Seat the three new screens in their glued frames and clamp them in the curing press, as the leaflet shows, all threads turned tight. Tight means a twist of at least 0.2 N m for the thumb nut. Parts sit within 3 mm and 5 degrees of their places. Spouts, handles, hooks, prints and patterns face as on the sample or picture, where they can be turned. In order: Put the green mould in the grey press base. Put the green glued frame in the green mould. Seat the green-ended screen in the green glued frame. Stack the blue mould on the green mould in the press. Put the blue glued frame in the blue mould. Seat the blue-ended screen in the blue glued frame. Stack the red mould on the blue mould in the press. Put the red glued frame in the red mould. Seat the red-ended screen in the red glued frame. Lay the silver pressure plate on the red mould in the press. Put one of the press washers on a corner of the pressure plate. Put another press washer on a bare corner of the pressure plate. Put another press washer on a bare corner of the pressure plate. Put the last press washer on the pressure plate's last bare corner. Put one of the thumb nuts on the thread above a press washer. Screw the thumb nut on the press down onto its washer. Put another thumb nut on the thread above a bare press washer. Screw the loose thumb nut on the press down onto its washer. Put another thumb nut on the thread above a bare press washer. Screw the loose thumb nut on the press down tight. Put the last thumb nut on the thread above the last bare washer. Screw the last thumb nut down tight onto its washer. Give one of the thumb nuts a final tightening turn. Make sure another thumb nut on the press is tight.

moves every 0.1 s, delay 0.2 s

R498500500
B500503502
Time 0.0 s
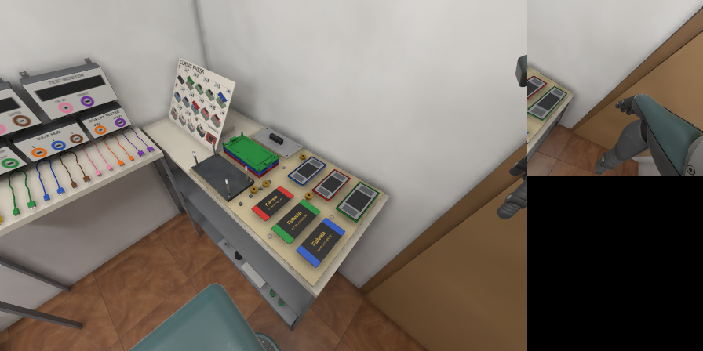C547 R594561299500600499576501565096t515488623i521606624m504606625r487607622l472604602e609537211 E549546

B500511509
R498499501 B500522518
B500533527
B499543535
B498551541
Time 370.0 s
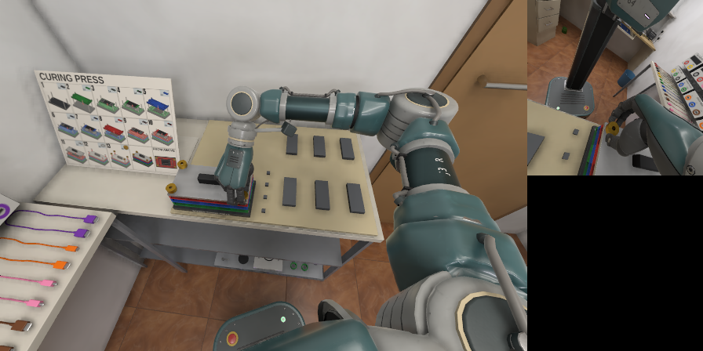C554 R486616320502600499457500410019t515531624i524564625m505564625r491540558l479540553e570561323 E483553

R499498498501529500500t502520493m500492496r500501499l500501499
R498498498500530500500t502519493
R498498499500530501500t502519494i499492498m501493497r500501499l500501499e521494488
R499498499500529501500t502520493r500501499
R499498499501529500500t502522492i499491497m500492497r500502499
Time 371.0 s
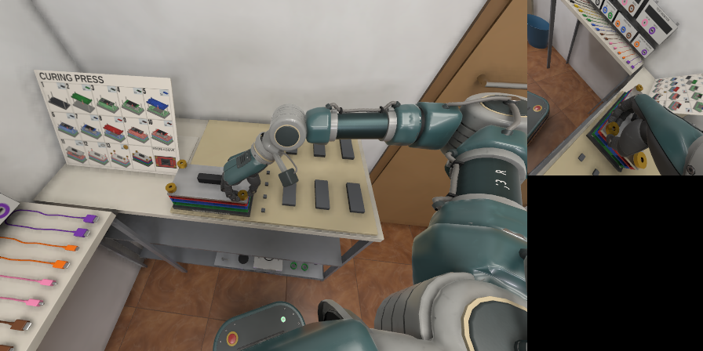C554 R486616320501600499400501497019t513530624i524563625m506565625r490543556l478542551e589556312 E483553

R499498500500522500500
R499499500500515500500
R499499500500511500500t507522493e499497500
R499499500501510500500
R499499500501510499500
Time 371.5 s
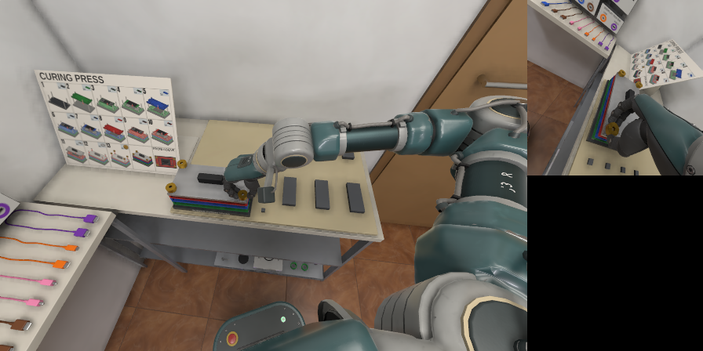C554 R486615320500600499405500531018t512530624i524563625m506564625r490543556l478542551e591557311 E483553

R499499500500510499500t509521493i498493498
R499499500500510500500
R499499500501510500500
R499499500501511499500
R499500499500500500500t509520493
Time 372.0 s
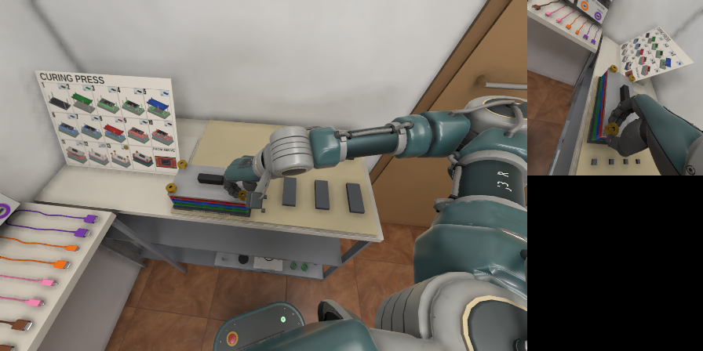C554 R486616320499600499412500547019t513530624i524563625m506565625r490543556l478542551e590557311 E483553

hold
hold
hold
hold
R500499500500506499500
R500499501500511498500t508526490i498490497m500488495
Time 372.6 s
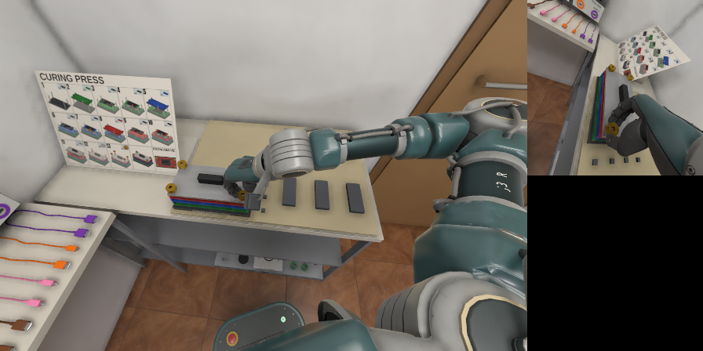C554 R486616320499600500413499549019t514530624i524563625m506565625r490543556l478542551e590558311 E483553

R500499501501508499500t508528489i497489496
Ri497488496m499487494
hold
R500499501500501499500
hold
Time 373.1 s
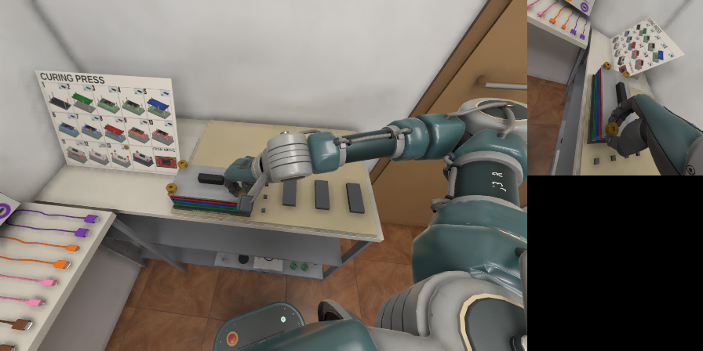C554 R486616320499600500418500557019t514531624i524563625m506564625r490543556l478542551e589559312 E483553

hold
R500499501500505499500
R500499500500508499500
R500499500501506499500
Rt510528489
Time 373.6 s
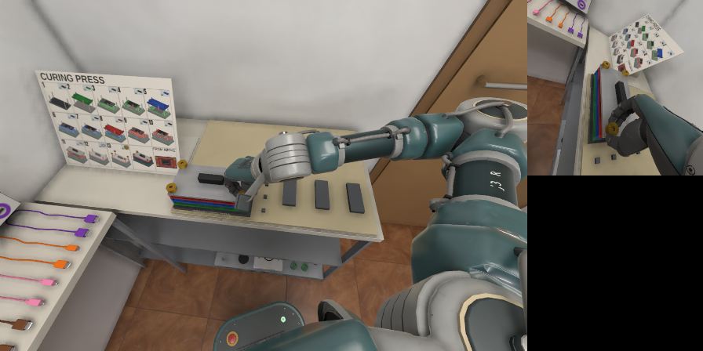C554 R486616320500600499421501561018t514531624i524563625m505564625r490543556l478542551e588559313 E483553

hold
hold
R500499501500505499500
R500499501500508500500
R500499500500506500500
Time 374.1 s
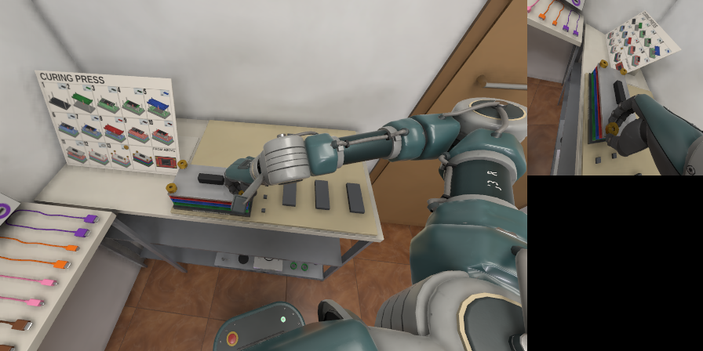C554 R486616320500600500423501564018t515531624i524563625m505564625r490543556l478542551e587559314 E483553

hold
hold
R500499501501505499500
R500499501501508499500
R500499501501506500500
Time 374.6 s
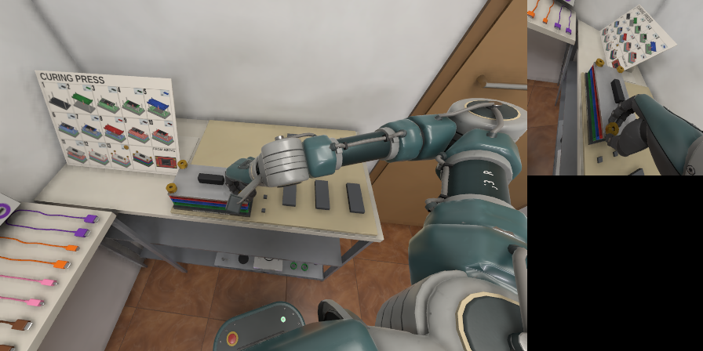C554 R486616320500600500428500569018t515531624i524563625m505564625r490543556l478542551e586560314 E483553

hold
Rt501525489
hold
Rt500519493i499492497m500490496
R501499501500501499500t500507498i500497499m500496499
R501499500t501500500i500501500m500501500
R501499500t500499500i499501500m500501500
Rt500498500i499502500m500501500
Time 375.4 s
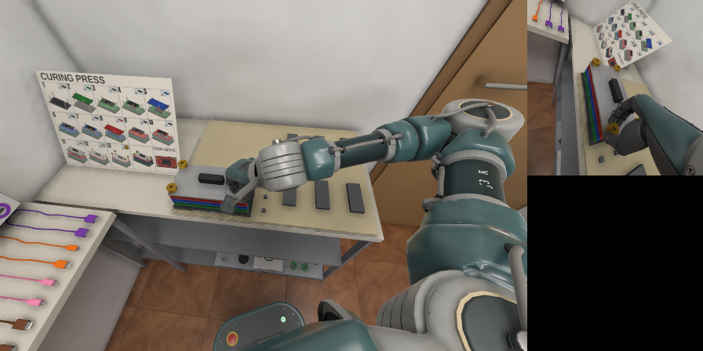C554 R486616320500600500431500573017t521532624i524562625m505565625r490543556l478542551e585561315 E483553

R501499499t500498500i499502500m500502500
R501500499500498499500t499494500i500504500m500505500r500499501l500499501
R500501500500485499500t497494500i500505500r500497503e511494493
R500501501500474499500t496495500i500505500m501502500r500498506l501498505
R500500501500480500500t496498500i500502500r500499504l501499504
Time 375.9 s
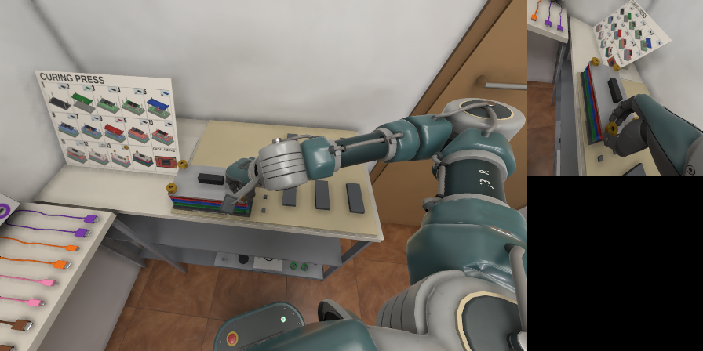C554 R486615320500600500431500572025t521528624i523567625m505569625r490543556l478541551e586560315 E483553

Rt497499500r500500503l501498504
Ri500499500r500500502l500499504
R499499499500500500500l500500504
Rt499500500r500500502
Rr500500502
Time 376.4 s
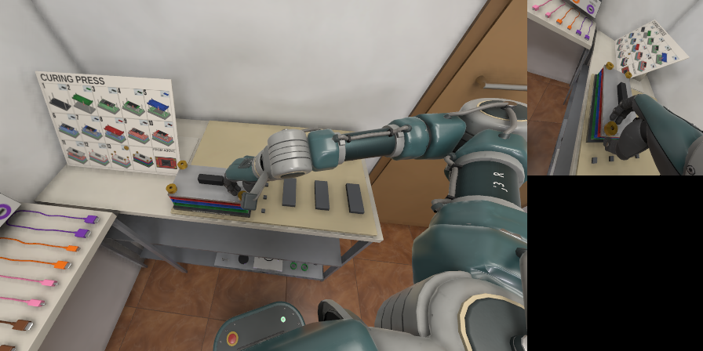C554 R486616320501600500415501552033t516523624i523571625m506571625r490540563l479538558e589558312 E483553

Rt499502500i500498500m500497500r500500503
R499500498t500504500i500496500m500495500
R499499498500500501500i500496500m500495500
R499499498t500504500i500496500m500495500
Rt500503500i500496500m500495500
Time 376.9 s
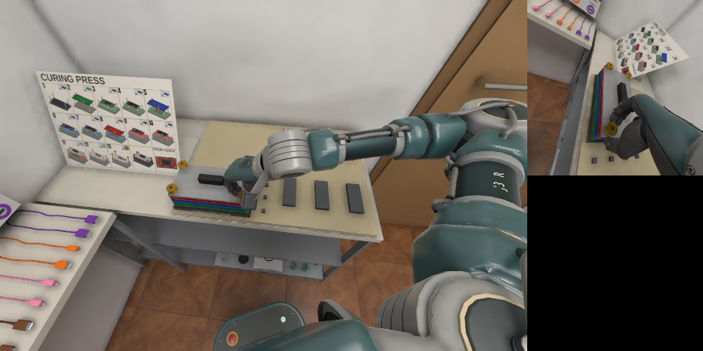C554 R486616320500600499415501552027t515526624i523568625m506567625r490540566l479539560e589558312 E483553

Rt500503500i500495500m500495500
Rt500503499i500498499m500497499
Rt501515495i499493497m500493496r500500498l500500498
Rt502526491i498488496m499488494r500500497
R499500498500503500500t503529488i498486495m499486493l501500497
R499499499500506500500t503528489r500500497
R499499499500509500500t503525491i498487496m500487495r500500497l501501498
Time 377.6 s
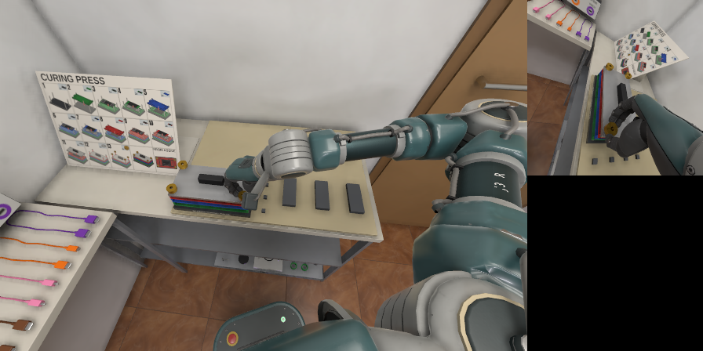C554 R486616320500600499415500552019t515530624i523564625m506563625r490540564l479539558e590559312 E483553

R499499499501510500500t503519494i499490497m500489496l500500498
R499499499501511499500t504522492i498489497m500488495r500500497l500500498
R500500499500511499500t505526490i498488496m500486494l500500498e495498505
R500500499500507500500t506528489i498486496m499484493r500500497l500501498
R500499499500503500500t507528489l500501498
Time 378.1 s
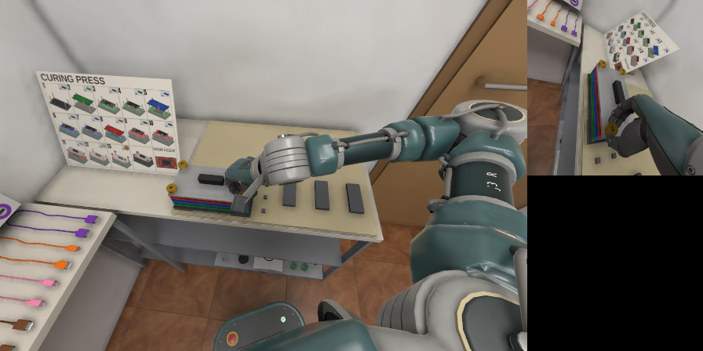C554 R486616320500600500424500565019t513530624i524563625m506563625r491540560l479540555e587560313 E483553

Rt508528489r499501498l500501498
Ri497487495
hold
R500500499500504500500t509528489r500501499l500501499
R500499499500508500500
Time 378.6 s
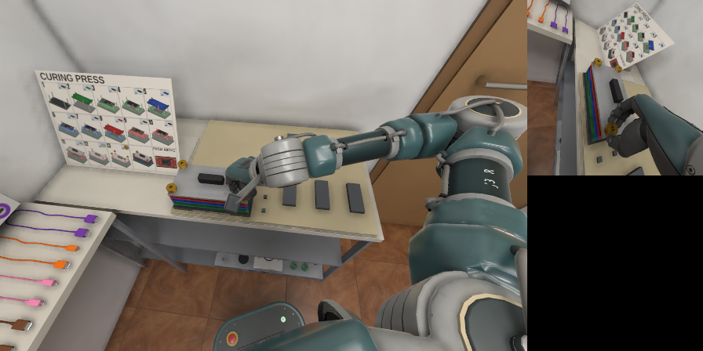C554 R486615320500600500428500570018t512531623i525563625m505563625r490541557l478541552e586559314 E483553

R499499499500510500500
R499500499500509500500i496486495r500502499
R500499499500506499500
Rt511528488
hold
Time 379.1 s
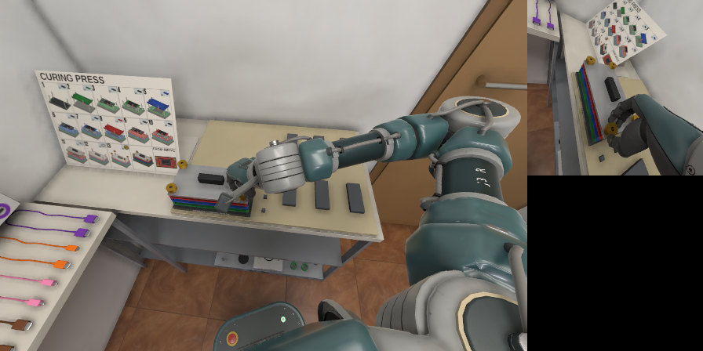C554 R486615320499600499438500578017t511531623i524563625m505562625r490543556l478542551e584560316 E483553

Ri498484494m501488494
R498500498501501500500
R498500498500506500500
R498499497500510500500
R498499497500508500500
hold
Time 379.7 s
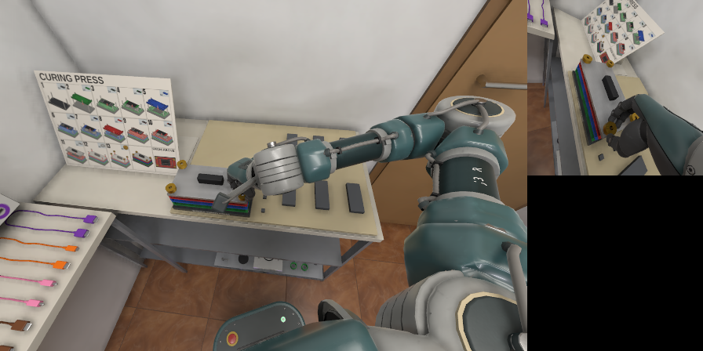C554 R486615320500600500443500582017t513531623i525564625m506561625r490543556l478542551e581561317 E483553

Rt512528488i496484494
hold
R498500497500501500500
R498500497500506500500
R498499497500510500500
R498499497499508500500t514528488
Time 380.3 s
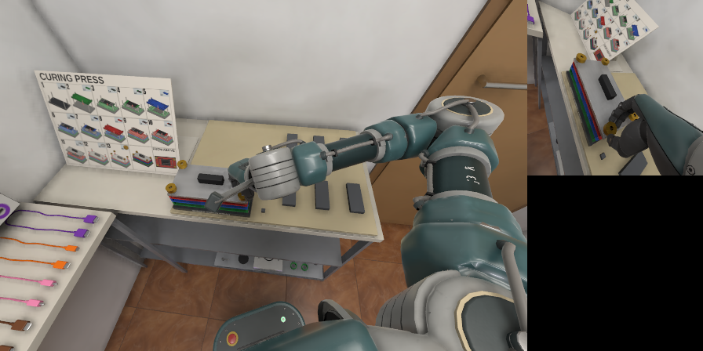C554 R486615320500600500450500587017t512531623i523564625m507562625r490543556l478542551e579561318 E483553

hold
R498500497500501500500
hold
Rt516529488
Rt512522493i498487496m499490496
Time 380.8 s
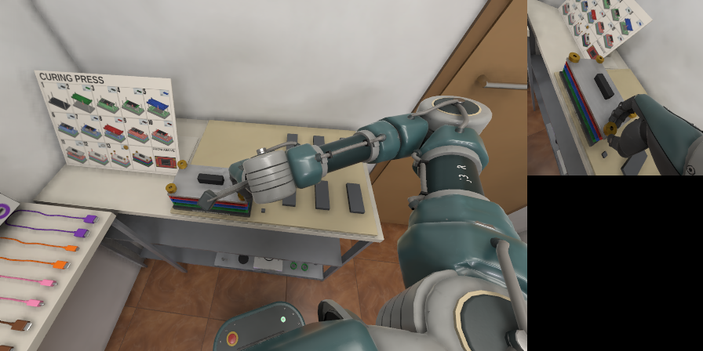C554 R486615320500600500456500590018t511531623i523564625m507562625r490543556l478542551e577562319 E483553

R498499498t505508498i499496499m500496499
Rt500499500i500501500m500501500
Rt500499500m500501500
R499499497t501499500i500502500m500502500
R499498498t501498500i500502500m500502500
R499497498t502494500i500506500m500506500r500499501l500499501
R499494499t503492500i500508500m500508499r500499502
R500492499t503494501i500505500r500498506l501498505
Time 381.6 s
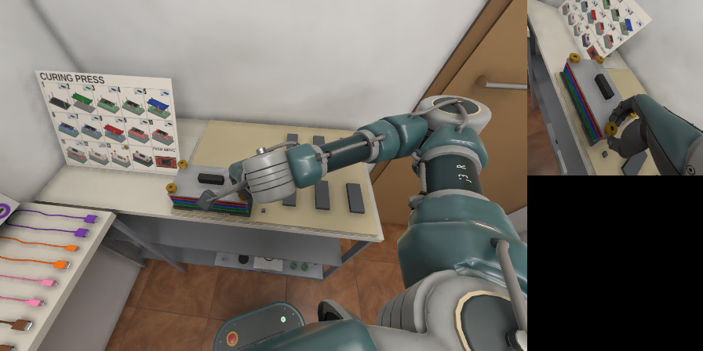C554 R486615320500600500456500590023t511528624i524567625m507566626r490543556l478542551e577562319 E483553

R500494499i500501500m500503500r500499504l500499503
Rt502500500r500497504l501499506
Rr500499505
Rt501500500l501499504
R499499499r500501503
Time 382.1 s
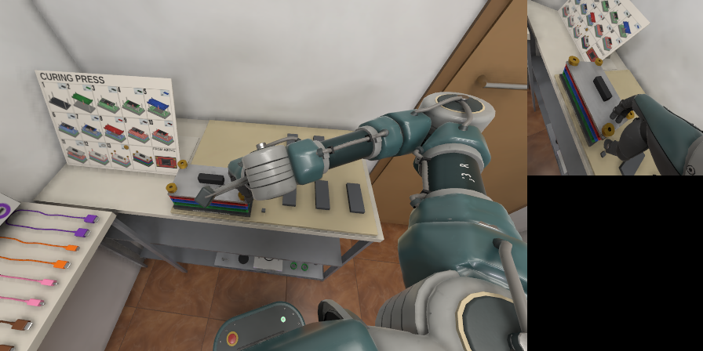C554 R487612320500600500456500590038t514521624i524573625m507573625r490541561l478540556e578561319 E483553

R499494499
R497488500500498500500t500502500i500498500m499498500
R487484506500489500500t500504500
R475484513500479499500t500502500e498485503
R463490520500470500500t500504500i500498500m500498500
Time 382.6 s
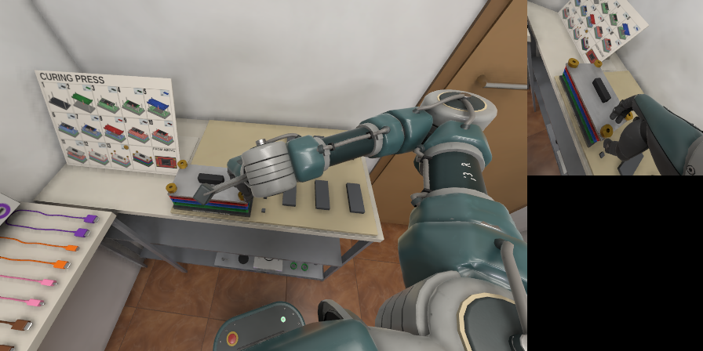C554 R486610320500600500455500589037t515521624i524572625m507572625r490540566l479539560e577559320 E483553

R454497525500465500500t500499500i501500500m501500500
R451501527500463500500i500501500
R451503527500463500500i500501500m500501500
R452503526500464501500
R453502526500465501500
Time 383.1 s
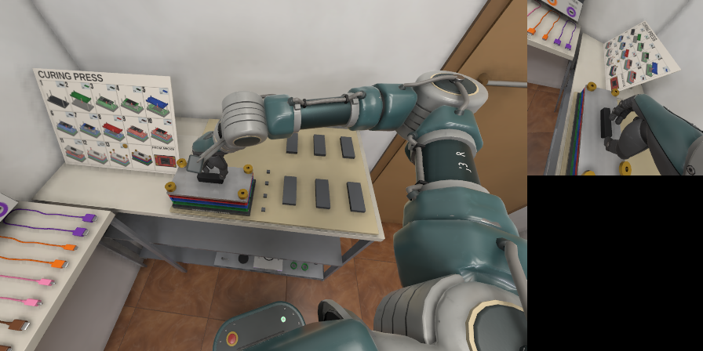C554 R466604332501600499415502553033t515523624i524571625m507571625r490540566l479539560e569554324 E483553

R457503524501468501500e454511509
R462505520501472502500e454512506
R476510511500481501500
R491512503500491501500
R499507500501497501500
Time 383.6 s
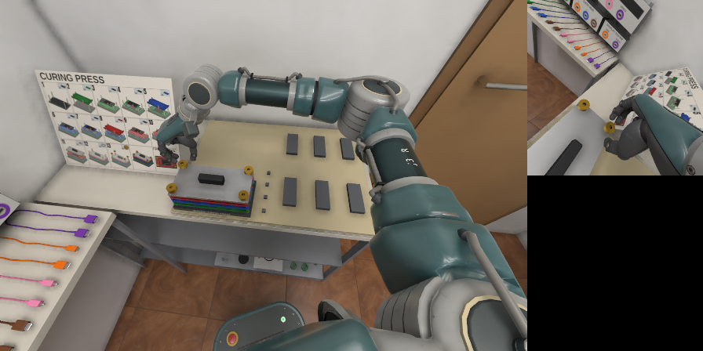C554 R443608346500600500400500494034t515523624i524571625m506571625r490540566l479539560e546559329 E483553

hold
hold
hold
hold
hold
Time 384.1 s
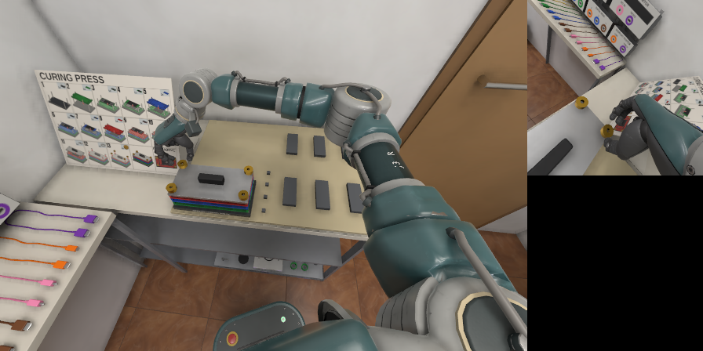C554 R440611347500600500401500486034t515523624i524571625m506571625r490540566l479539560e542562329 E483553

R499507499
R499513499
R499511499
R499506499t500503500i500497500m500497500
R500503499t500505500i500495500m500495500
R500502499i500495500m500495500
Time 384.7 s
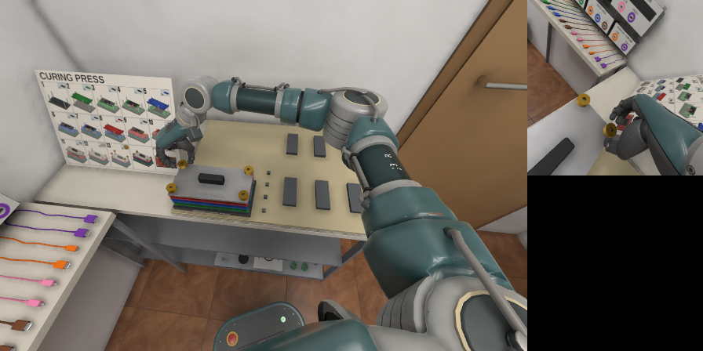C554 R440615347500600500401500486034t515523624i524571625m506571625r490540566l479539560e542564329 E483553

Rt500504500i500495500m500495500
Rt500504500i500495500m500495500
Rt500499500i500495500m500495500
Rt500501500i500499500m500499500
Rt501512497i499495498m500495498r500500499l500500499
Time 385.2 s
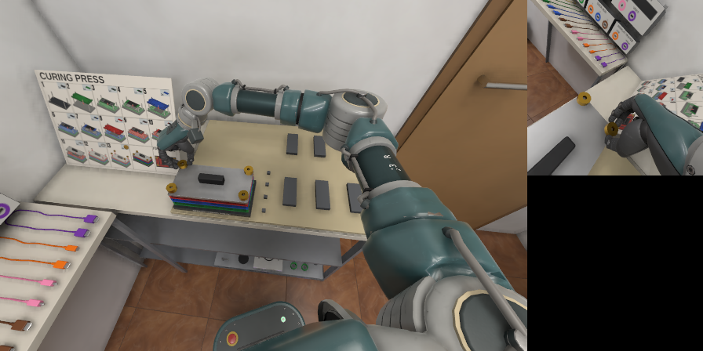C554 R440616347500600500401500486022t515527624i524565626m506564625r490540566l479539560e542565329 E483553

Rt502525492i498490496m499491495r500500497l500500497
R500500499500503500500t504532487i497485494m499486493
R499499499500506500500r500500497l501500497
R499499499500509500500t504530488i498484495r500500497l501501497
R499499499500511500500m500486494
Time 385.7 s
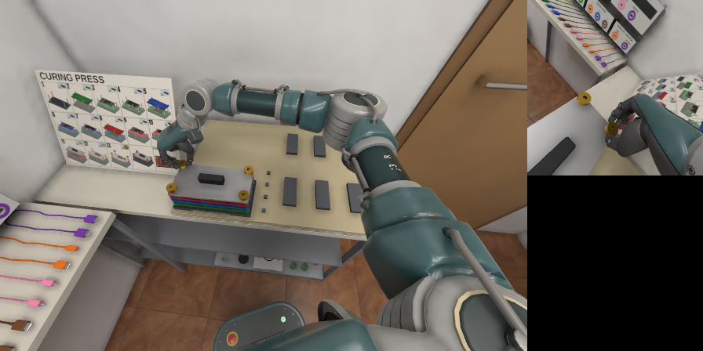C554 R440616347500600500401500488018t515530624i524563625m506562625r490540563l479539557e542565329 E483553

R499499499500512500500r500500497l500500498e502492501
R499499499500511500500t506530488i497486495l500500498
R499499499500507500500t507530488r499501497l500500498
hold
Rt509530488m499485493l500501499
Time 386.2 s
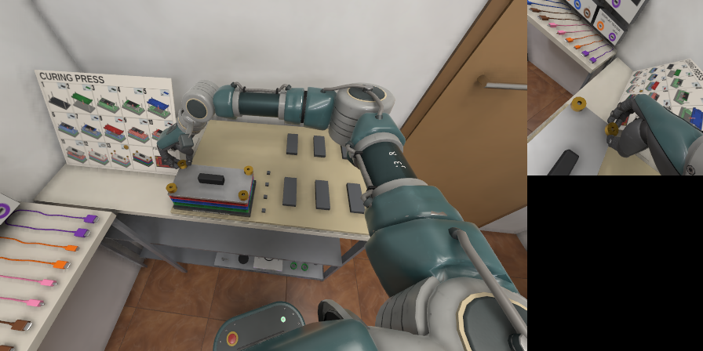C554 R440616347500600499400500508018t511530624i525561625m506563625r491540559l479540553e544561329 E483553

hold
R499499499501501500500t510530488r500501499l500501499
R499499499501506500500
R499499499500510500500
R499499499500508500500t511531488r500502499l500501499
hold
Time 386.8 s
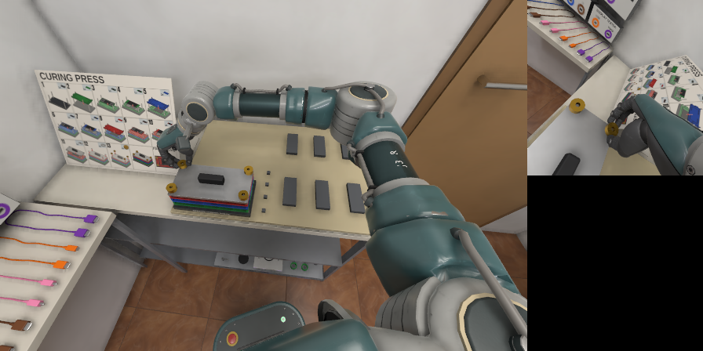C554 R440616347500600500401500512018t511530624i525561625m506563625r490542557l478541551e544561329 E483553

Rt512531487i496486494
R499499499
R499499499500501500500
R499499499500506500500t513531487i496485494
R499499498500511500500
R499499497500508500500
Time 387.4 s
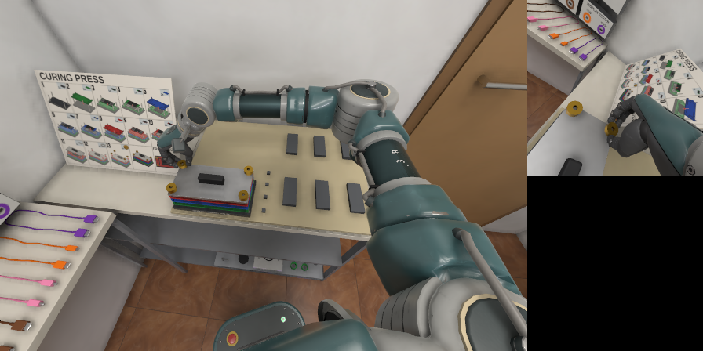C554 R440616347499600500402499520017t512530624i525563625m506561625r490543556l478542550e545560329 E483553

hold
hold
R499499497500505499500t514531487i496483494m499488494
R499499497500508500500
R499499497500506500500
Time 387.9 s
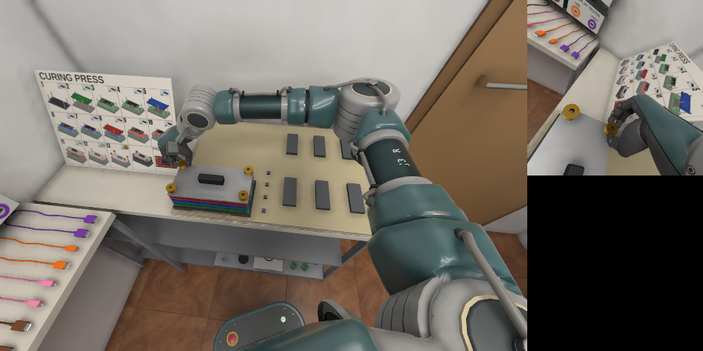C554 R440616347499600500404499528017t512530624i524563625m506561624r490543556l478542550e545559329 E483553

hold
hold
R499499497500504500500e499497500
R499499497500506500500e499497500
Rt515531487i498481493m500489496
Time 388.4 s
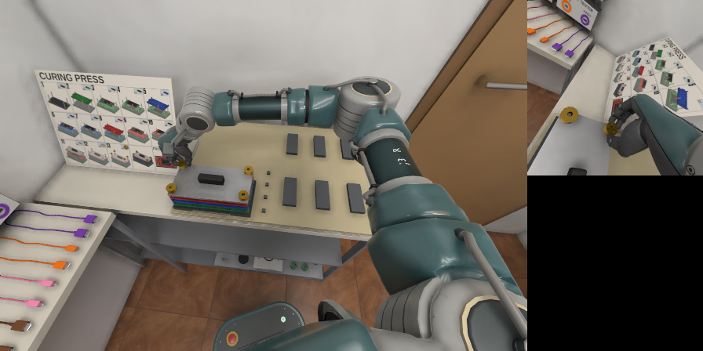C554 R441616347500600500407500536017t512530624i523564625m505560624r490543556l478542550e545559329 E483553

R498499496500502500500
hold
R498499496
R498499496499501499500
R498499495499504499500t515531486i495480492m501492496
